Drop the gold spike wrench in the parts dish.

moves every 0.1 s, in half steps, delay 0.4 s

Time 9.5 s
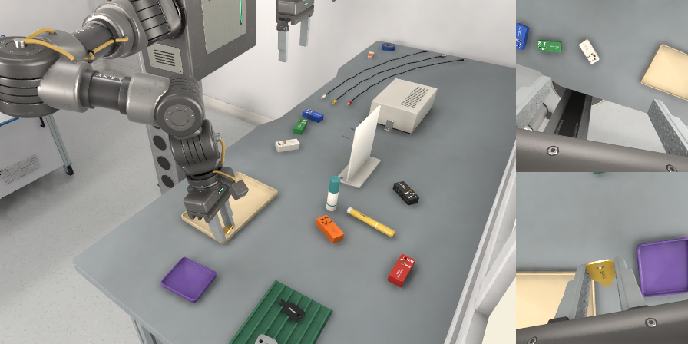C538 R478645380516599495456503410027e409560384 L520587479500600500450500413110e538498539

R480504486502498508500
R493500496
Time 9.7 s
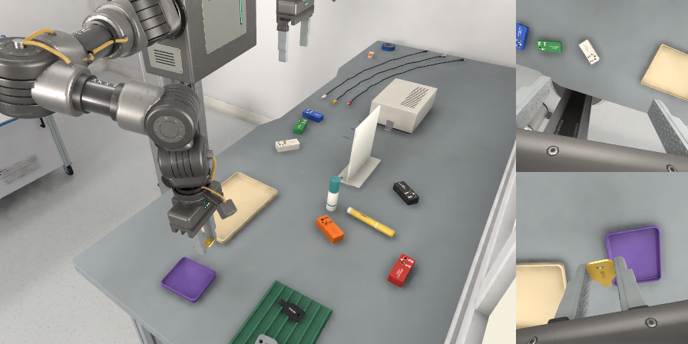C538 R469647374506600499455502411027e409560384 L520587479500600500450500413110e538498539

hold
hold
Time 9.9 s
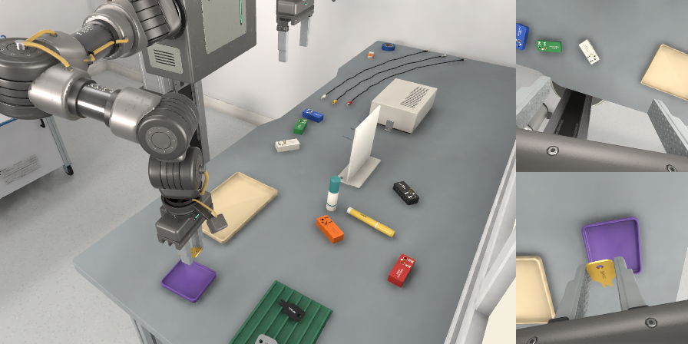C538 R464648369500600501456501410027e409560384 L520587479500600500450500413110e538498539

R503516499
R505532499e515502497
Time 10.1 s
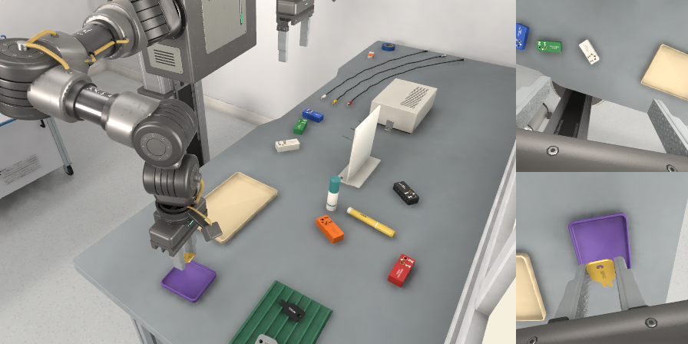C538 R461649368497600502456501410027e410560384 L520587479500600500450500413110e538498539

R507542500e518502497
R507544500
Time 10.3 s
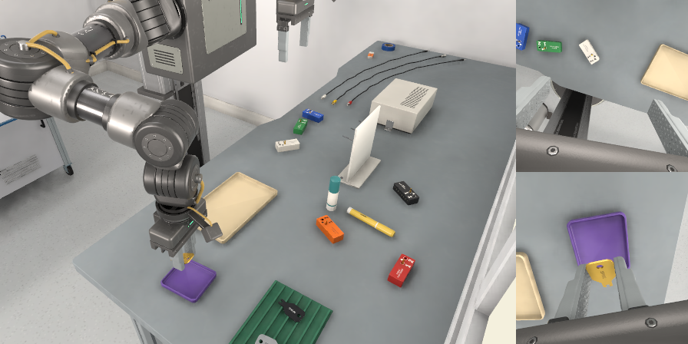C538 R461649367496600502456500410027e410560384 L520587479500600500450500413110e538498539

R502538501
R500528500
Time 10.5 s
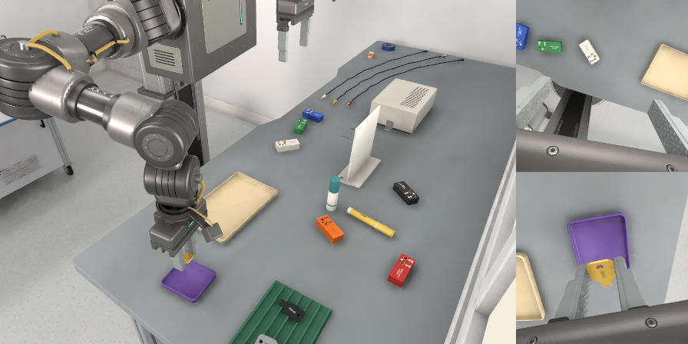C538 R461650367496600502456500410027e410560384 L520587479500600500450500413110e538498539

R500516500
R500508500
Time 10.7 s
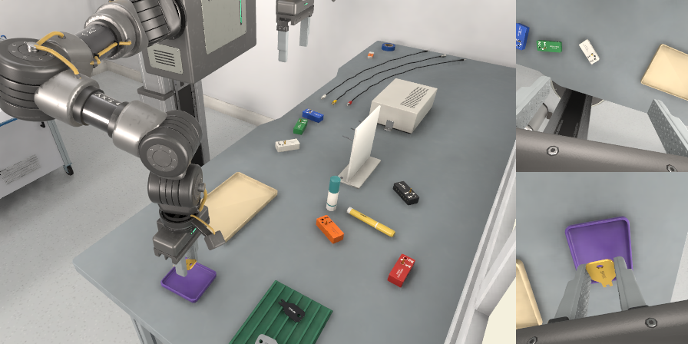C538 R462654367496600502456500410027e413561383 L520587479500600500450500413110e538498539

R499504502
hold
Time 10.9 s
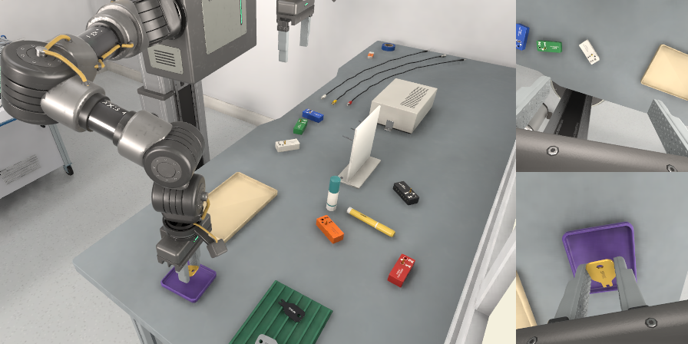C538 R462659367496600502456500410027e414562383 L520587479500600500450500413110e538498539

hold
hold
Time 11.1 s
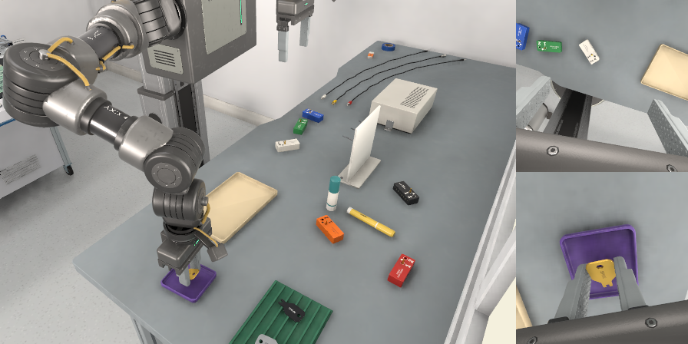C538 R462661367496600502456500410027e415563383 L520587479500600500450500413110e538498539

R500498500500500500512
hold
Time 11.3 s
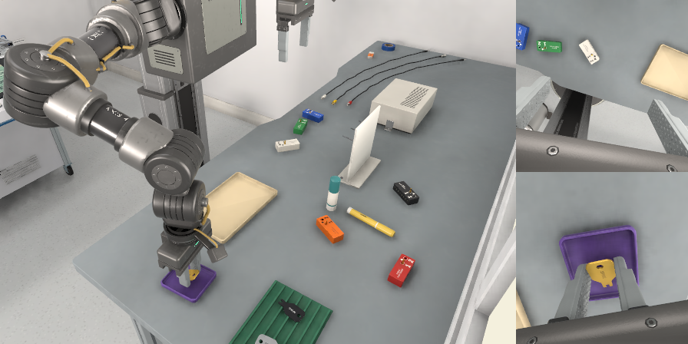C538 R462661367496600502456500410027e415563383 L520587479500600500450500413110e538498539

hold
hold
hold
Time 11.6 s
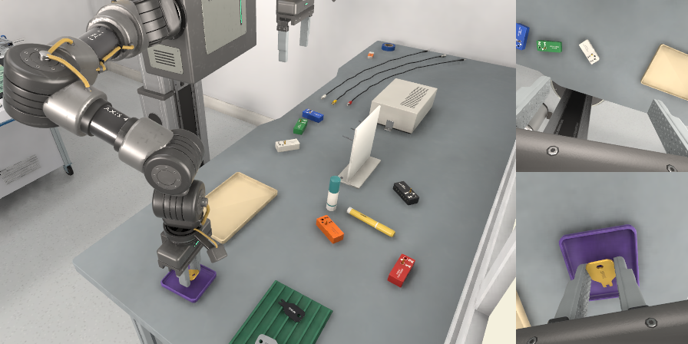C538 R462661367496600502456500410027e414563383 L520587479500600500450500413110e538498539

hold
R502492501
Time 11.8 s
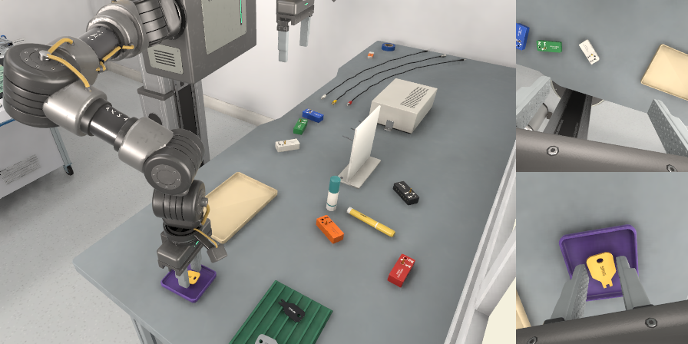C538 R462661367496600502456500410039e414563383 L520587479500600500450500413110e538498539

R502476501
R503448499
R503418499
